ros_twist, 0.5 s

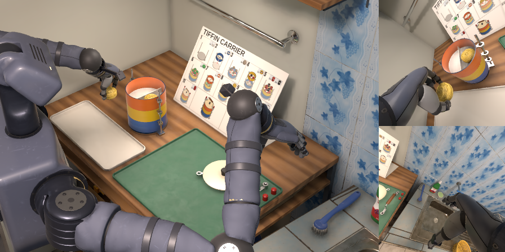R 569 -228 393, 0 0 -100, 100 0 0, 96, tips 15 -12 123, 21 106 124, 4 106 125, -13 107 122, -28 104 102. L 419 505 175, -9 15 -98, -80 -59 -2, 29, tips 15 -16 124, 15 -76 125, 6 -44 64, -10 -41 58, -21 -40 52. Base. Camera -93 -1064 1332, 36 69 -63, 88 -47 -1

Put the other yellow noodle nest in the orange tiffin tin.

right_twist: {linear: {x: 0.000, y: 0.000, z: 0.000}, angular: {x: 0.00, y: 0.00, z: 0.00}}
right_gripper: {position: 0.096}
right_thumb: {thumb_x: 0.000, thumb_y: 0.000, thumb_z: 0.000}
right_index: {index_x: 0.000, index_y: 0.000, index_z: 0.000}
right_middle: {middle_x: 0.000, middle_y: 0.000, middle_z: 0.000}
right_ring: {ring_x: 0.000, ring_y: 0.000, ring_z: 0.000}
right_little: {little_x: 0.000, little_y: 0.000, little_z: 0.000}
left_twist: {linear: {x: 0.210, y: 0.032, z: 0.007}, angular: {x: 0.00, y: 0.00, z: -0.61}}
left_gripper: {position: 0.014}
left_thumb: {thumb_x: 0.000, thumb_y: 0.000, thumb_z: 0.000}
left_index: {index_x: 0.000, index_y: 0.000, index_z: 0.000}
left_middle: {middle_x: 0.000, middle_y: -0.002, middle_z: -0.003}
left_ring: {ring_x: -0.002, ring_y: -0.005, ring_z: -0.004}
left_little: {little_x: -0.001, little_y: -0.003, little_z: -0.003}
cmd_vel: {linear: {x: 0.000, y: 0.000}, angular: {z: 0.000}}
